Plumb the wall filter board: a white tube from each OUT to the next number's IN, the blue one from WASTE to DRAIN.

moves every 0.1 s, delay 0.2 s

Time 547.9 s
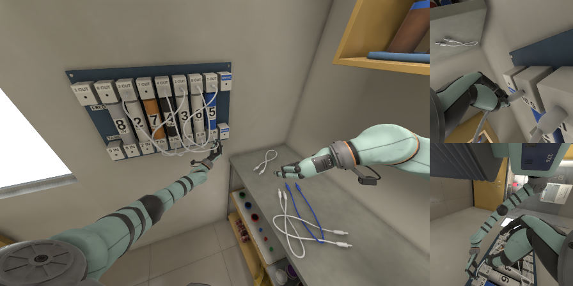C535 R552575323466567566411500454034t513507605i513571606m506536562e627544250 L503607406510418556418461458000t513466604i518457606m504464602e447607311 E520534

hold
hold
hold
hold
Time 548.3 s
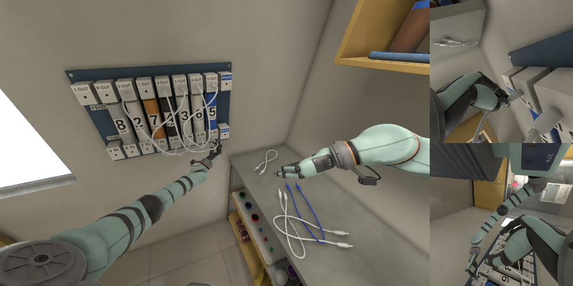C535 R552575323466567566411500453034t513507605i513571606m506536562e627544249 L502607406510418556418461458000t513466604i518457606m504464602e447606311 E520534

L496499504
L499498501
L499499499
L499499497t509454463i495535475m501511492
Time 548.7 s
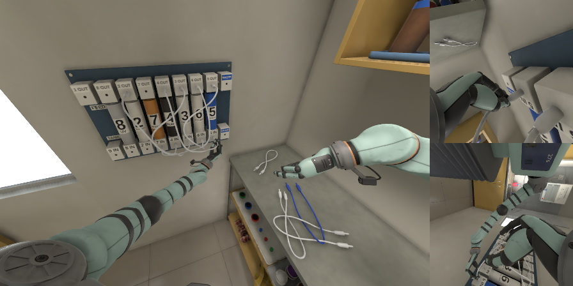C535 R552575323466567566411500453034t513507605i513571606m506536562e627544248 L503607405510418556418461458000t513466604i518457606m504464602e447607310 E520534

Lt506463476i497525485m500504496
L499498498t501490494i499503496m500489501
Lt500511500i500486500m499483502
Lt499515500i500483500m498479503
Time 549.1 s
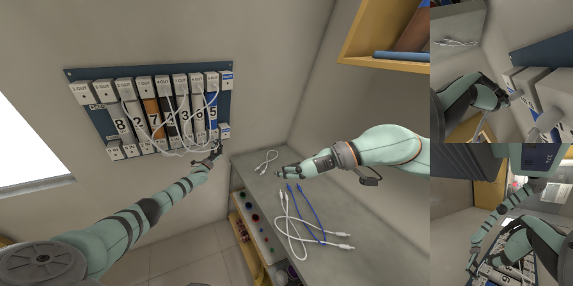C535 R552575322466567565411500453034t513507605i513571606m506536562e628544247 L504607403510418556418461458000t513466604i518457606m505463602e447608307 E520534

Lt498516500i500485499m499484502
Lt499510500i500494500m500493501
Lt500503501i500500499
L499500497500501500500t500499500i500502500
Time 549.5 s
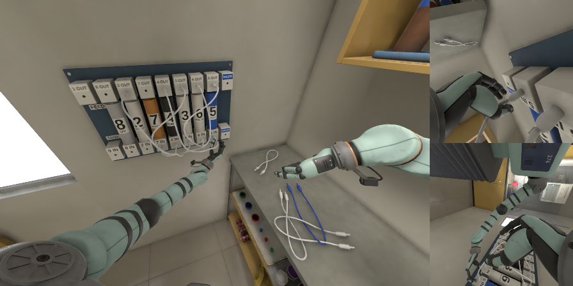C535 R552575322466567565411500453034t513507605i513571606m506536562e628544246 L503607403510418556418461458026t513480604i518440605m503442605e446608307 E520534

L497510490500504500500
L496520483499507499500t500498500
L497521475498509498500
L500518467498511498500
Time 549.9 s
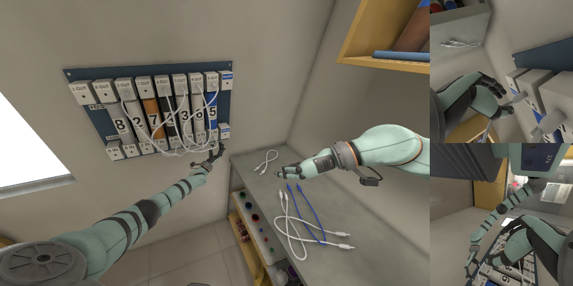C535 R552575322466567565411500453034t513507605i513571606m506536562e628544246 L503612399512418557416461463026t513480604i518442605m504441605e444610305 E520534

L503513458497514498500
L505508451497517498500e469505485
L507503448496519497500e469501488
L508500448496520497500e472499490
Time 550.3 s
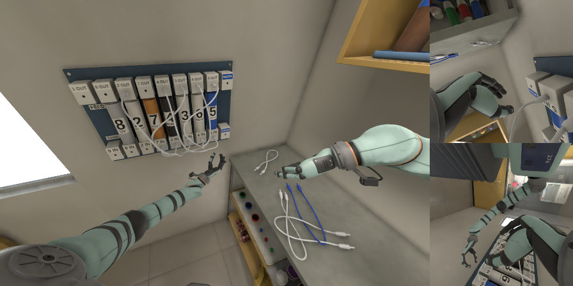C535 R552575322466567565411500453034t513507605i513571606m506536562e628544246 L504619385520421557410462479025t513480605i518442605m504441605e437614300 E520534

L509499448496520497500e475497492
L509499452496518497500e480495495
L505498470498512498500
L502498489
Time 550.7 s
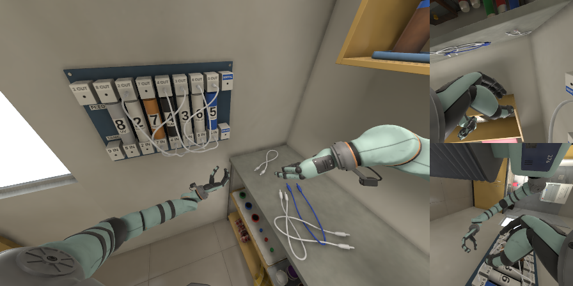C535 R552575322466567565411500453034t513507605i513571606m506536562e629544247 L509620363533424556406466509025t513480605i518442605m504441605e424614294 E520534

hold
hold
hold
hold
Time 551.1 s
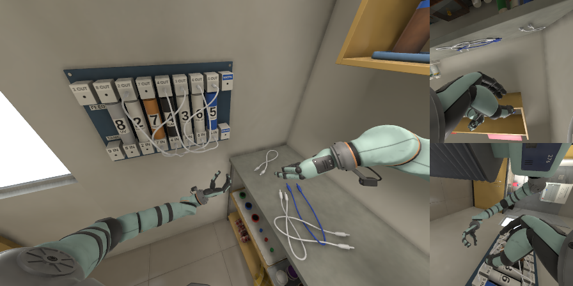C535 R552575322466567565411500453034t513507605i513571606m506536562e628544247 L510620358536424554407468516025t513480605i518442605m504441605e421613294 E520534

B502502504
B506508515
B509514524
B508513523
B504507511
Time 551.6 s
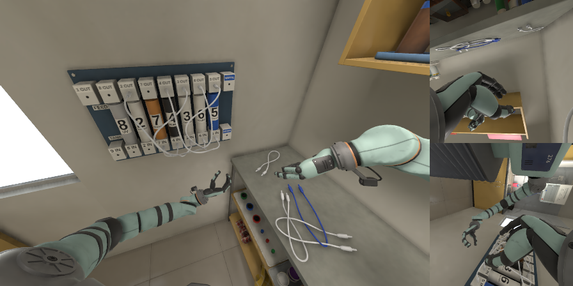C535 R552575322465567566411500453034t513507605i513571606m506536562e627544248 L509620358536424554407467516025t513480605i518442605m504441605e420613295 E520534

hold
hold
hold
hold
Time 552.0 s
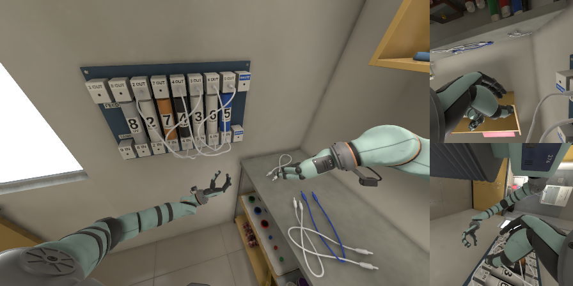C536 R553575321466568565411500453034t513507605i513571606m506536562e631544244 L510621357535424554407468516025t513480605i518442605m504441605e423613291 E520534

hold
hold
hold
hold
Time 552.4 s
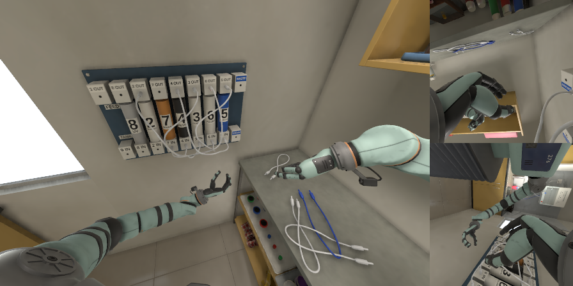C535 R552575322465567566411500453034t513507605i513571606m506536562e628544248 L509620358536424554407467516025t513480605i518442605m504441605e420613295 E520534

hold
hold
L500497498500502500500
L499494496499506500500e497497503
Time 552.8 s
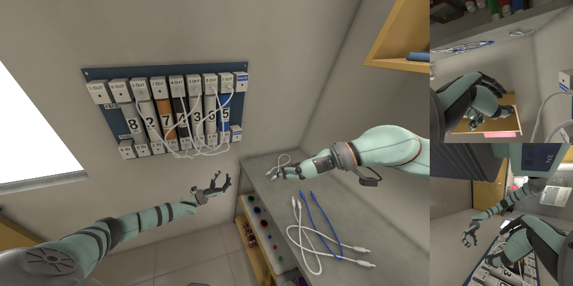C535 R552575322466567565411500453034t513507605i513571606m506536562e629544246 L510620357536424554407468516025t513480605i518442605m504441605e421613293 E520534

L499489493498510500500e492494503
L498485488496515501500e488490504
L497484483494520504500e484486505
L496484479493524507500e482483506
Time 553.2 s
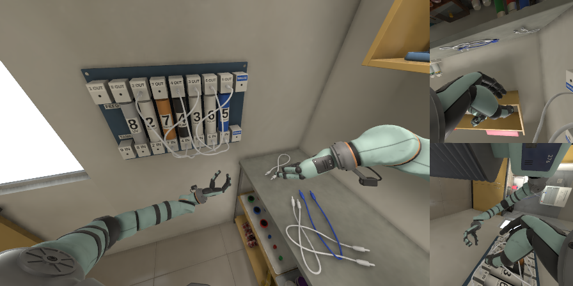C535 R552575322466567565411500453034t513507605i513571606m506536562e628544247 L510618356540425552408468524025t513480605i518442605m504441605e419611294 E520534

L495486476491526511500e480480507
L493490474489525517500e478476507
L490495473488524522500e477474506
L486500474488521526500e478472506
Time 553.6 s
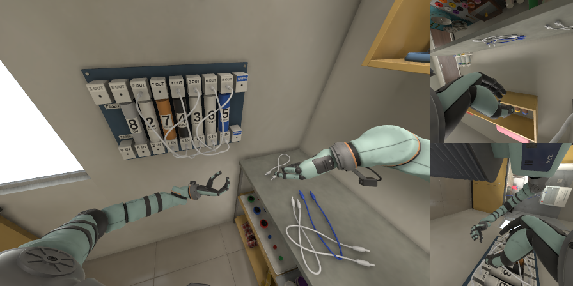C535 R552575322466567565411500453034t513507605i513571606m506536562e629544247 L509612347564436543426464557025t513480605i518442605m504441605e410604297 E520534

L482505477488516530500e479471504
L478507481489510532500e481471502
L476508485490505532500e483472501
L476508490492500531500e485474501
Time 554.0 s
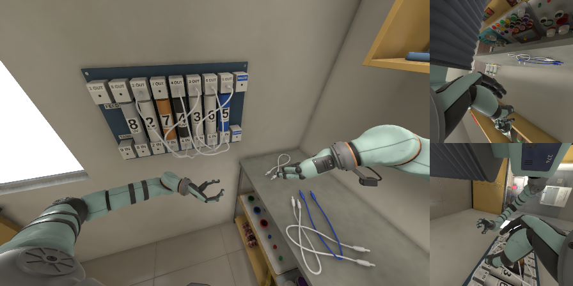C535 R552575322466567565411500453034t513507605i513571606m506536562e629544247 L504614336593475528463457582025t513479605i518442605m504441605e400592298 E520534

L477507495495497527500e488477501
L479505498496496522500e491480500
L483502499497496517500e494485500
L488501499499496511500e496491499
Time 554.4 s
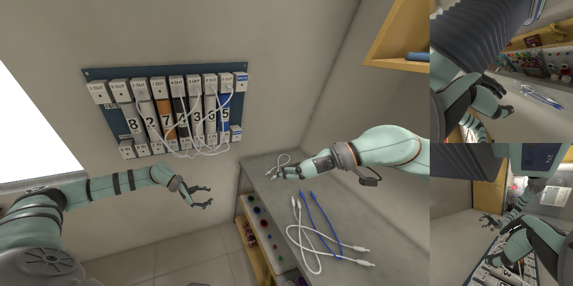C535 R552575322466567565411500453034t513507605i513571606m506536562e629544247 L494620331594521527484456588025t513480605i518442605m504441605e393581298 E520534

L494500499500498506500
hold
L501498499500500500500
hold
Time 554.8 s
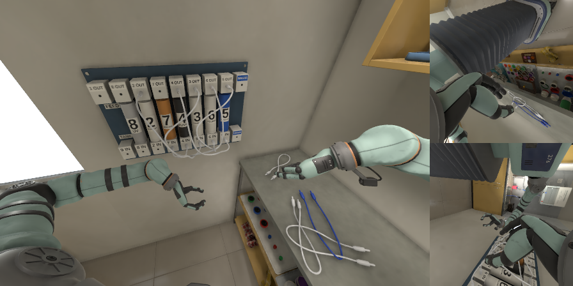C535 R552575322466567565411500453034t513507605i513571606m506536562e629544247 L488622331587539532487456589025t513480605i518442605m504441605e390576297 E520534

hold
hold
R511509503501491494500t500502500i500499500
R523518508503481487500t500508500i500494500
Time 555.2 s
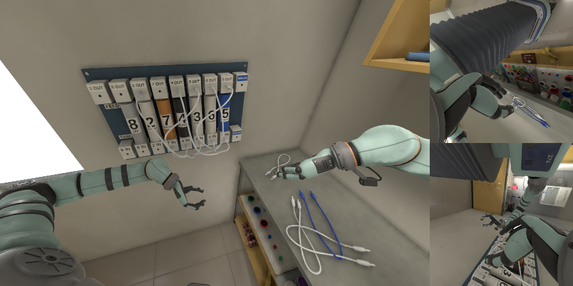C535 R552575322466567565411500453034t513507605i513571606m506536562e629544247 L488621331587539532487456589025t513480605i518442605m504441605e391576297 E520534

R526521510503478485500t500513500i500489500
R526521510503478485500t500512500i500489500
R526521510503478485500t500503499i500496499
R526520509503478484500t501511497i501488497m500500498
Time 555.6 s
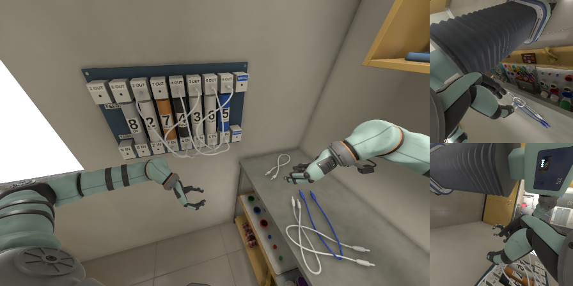C535 R562583326461571558429517432021t513516605i513564606m506536562e626545252 L488621332587539532487456589025t513480605i518442605m504441605e391576297 E520534

R525520509503478484500t500502500i500497500m499500500
R525521509503478484500t500506499i500493499m500500499
R526521510504478484500t499497501i499503501m500500501
R526521510504478484500t500504499i500496499 L500499499
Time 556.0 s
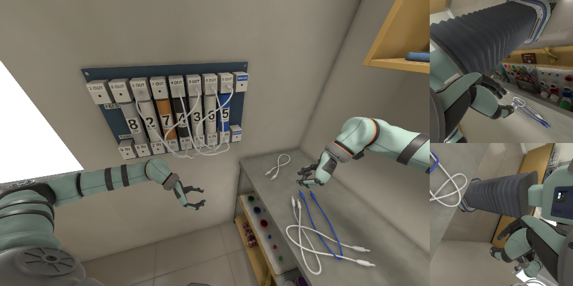C535 R573593330460578548461533414010t513523603i513555605m505536561e620543260 L488621331587539532487456589025t513480605i518442605m504441605e391576297 E520534

R526521510503478484500t500497501i500503501
R526521510503478484500
R526520509504478484500
R525521509504478484500
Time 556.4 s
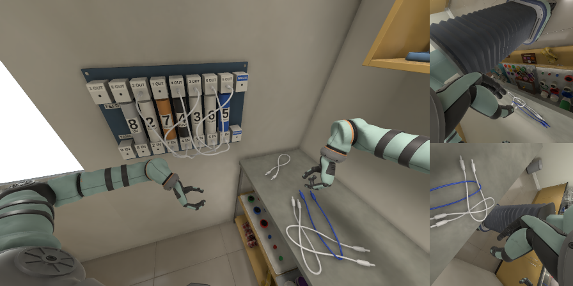C535 R584604335463585539500542409010t513523604i513555605m505536562e613542268 L488622331587539532487456589025t513480605i518442605m504441605e391576297 E520534

R525521509504478484500
R526521509504478484500
R526521509504478484500
R525521510504478484500
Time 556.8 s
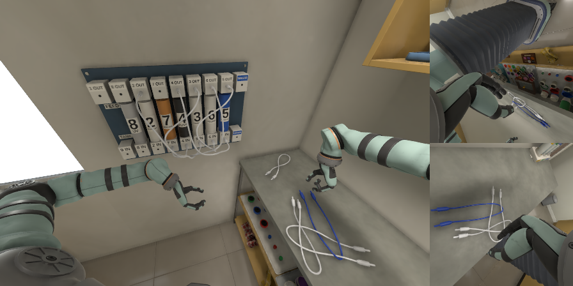C535 R595614339471590532539542418013t513521604i513557605m505536562e607543274 L488622331587539532487456589025t513480605i518442605m504441605e391576297 E520534

R525521510504478484500
R525521509504478484500
R525522508504478485500
R525522508504478485500
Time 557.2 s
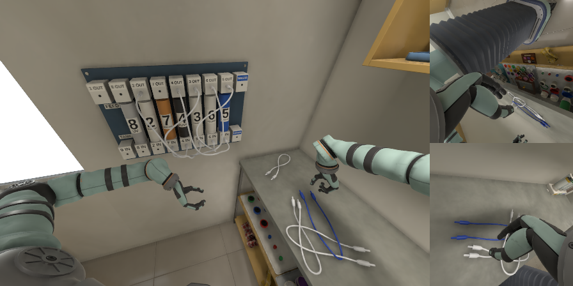C535 R607624344482594529572532439013t513521604i513557605m505536562e604547276 L488622331587539532487456589025t513480605i518442605m504441605e391576297 E520534

R525521509504477484500
R524521509504478485500
R522520507503480486500
R519517506503482488500
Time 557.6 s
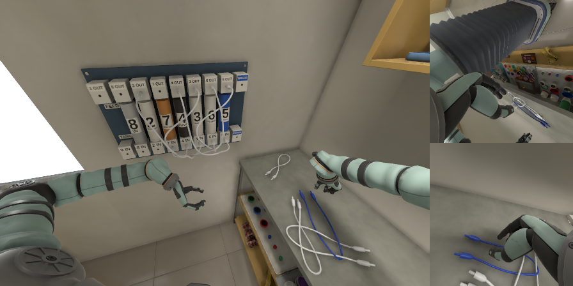C535 R618634348494595529594515469013t513521604i513557605m505536562e603552277 L488621331587539532487456589025t513480605i518442605m504441605e390576297 E520534

R513511504503488492500
R507506502502493495500
R503502500
R502500499501499499500
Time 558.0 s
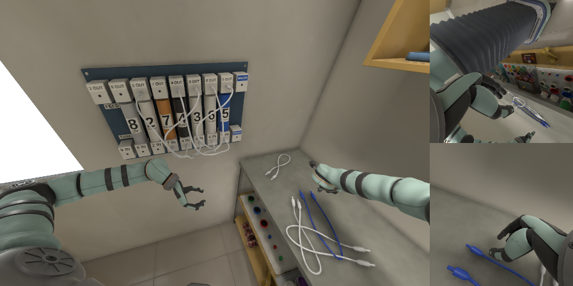C535 R626641351502595532600501491013t513521604i513557605m505536562e604558276 L488621331587539532487456589025t513480605i518442605m504441605e390576297 E520534

hold
hold
hold
E491505
E469518
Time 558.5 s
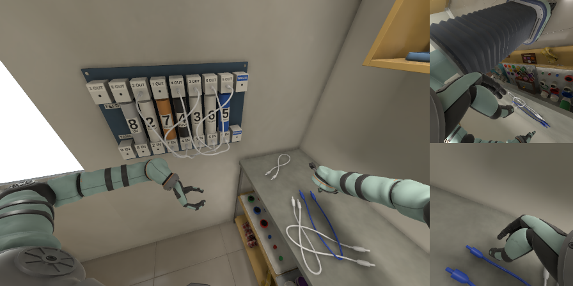C535 R626641351502594533600500493013t513521604i513557605m505536562e604559276 L488622331587539532487456589025t513480605i518442605m504441605e391576297 E520534

E442534
E426544
E432541
hold
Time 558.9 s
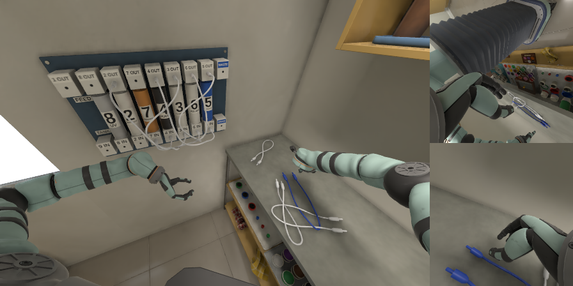C541 R606639370497594533600500508013t513521604i513557605m505536562e595557292 L472619329581539544474456586025t513480605i518442605m504441605e381574280 E511539

hold
hold
hold
hold
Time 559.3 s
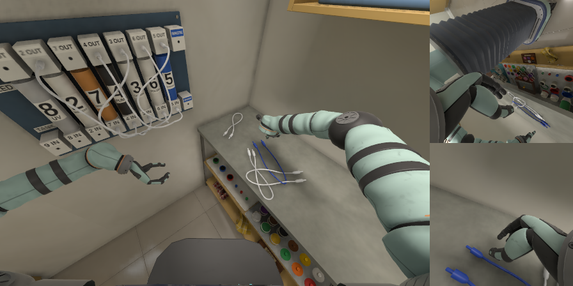C547 R577637388491594532596500527013t513521604i513557605m505536562e581555310 L454617322571539559458456579025t513480605i518442605m504441605e373571257 E500546

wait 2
R500516500500499500500t500502500i500499500
R499534501500498500500t500508498i500492498m500500499
R498536501t500502500i500499500m500500501
R498530500501499500500t501508498i501492498m500500499
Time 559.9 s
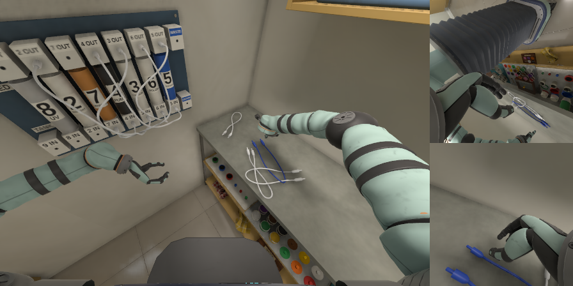C547 R577640389491595531596500528013t513521604i513557605m505536562e580557310 L453617322571539559458456579025t513480605i518442605m504441605e373571257 E500546

R500522499501499500500t500497501i500503501m500500501
R501516498
R501511498
R500507498
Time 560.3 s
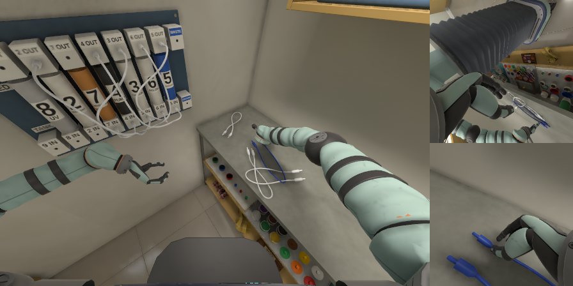C547 R576654389490594531596500529004t513527603i514551604m505536562e573571308 L453617322571539559458456579025t513480605i518442605m504441605e373571257 E500546

R501503498
hold
R500501499
Rt499503500i499497500
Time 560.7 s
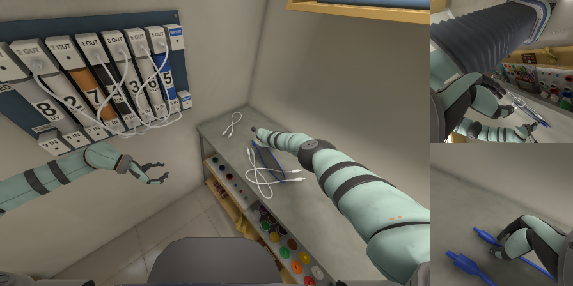C547 R576657390490594532596500529010t513523604i513555605m505536563e571576307 L453617322571539559458456579025t513480605i518442605m504441605e374571257 E500546

Rt500505500i500495500
hold
Rt500505500i501493500
Rt500504500i501493500
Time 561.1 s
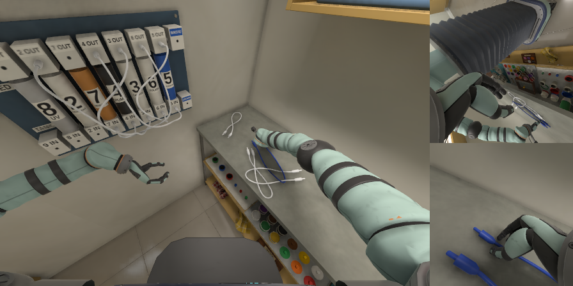C547 R576657390490594532596500529008t513524605i513555606m505536563e570576308 L453617323571539559458456579025t513480605i518442605m504441605e374571258 E500546

Rt500504500i501492499
Rt500504500i501490499
Rt499504500i501490498
Rt499504500i501491498
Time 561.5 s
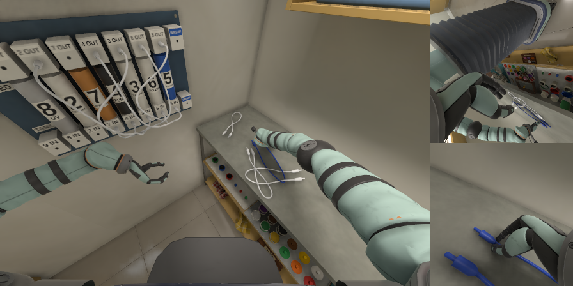C547 R576657390491594532596499529001t513530605i513551607m505536563e570576308 L453617323571539559458456579025t513480605i518442605m504441605e373571258 E500546

Rt499505500i501490498
Rt500506500i501495499
Rt500506498i502489497m500500499
Rt501517493i504478491m500500498
